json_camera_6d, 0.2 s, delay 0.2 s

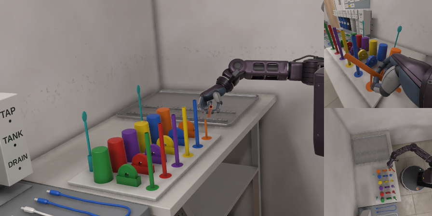R 160 22 1470, -7 95 -31, -99 -3 11, 3, tips 15 26 90, 16 45 92, 5 37 55, -8 35 48, -18 35 44. Base. Camera 555, -9 -95 -29
{"arm": {"position": [0.160, 0.022, 1.470], "rotation": [-0.099, -0.313, -0.945, -0.993, -0.032, 0.115], "gripper": 0.003, "thumb": [0.015, 0.026, 0.090], "index": [0.016, 0.045, 0.092], "middle": [0.005, 0.037, 0.055], "ring": [-0.008, 0.035, 0.048], "little": [-0.018, 0.035, 0.044]}, "base": [0.000, 0.000, 0.000]}

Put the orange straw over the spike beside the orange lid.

{"arm": {"position": [0.153, 0.005, 1.459], "rotation": [-0.138, -0.578, -0.804, -0.972, -0.077, 0.222], "gripper": 0.000, "thumb": [0.015, 0.027, 0.089], "index": [0.017, 0.041, 0.089], "middle": [0.005, 0.037, 0.055], "ring": [-0.008, 0.035, 0.048], "little": [-0.018, 0.034, 0.044]}, "base": [0.000, 0.000, 0.000]}
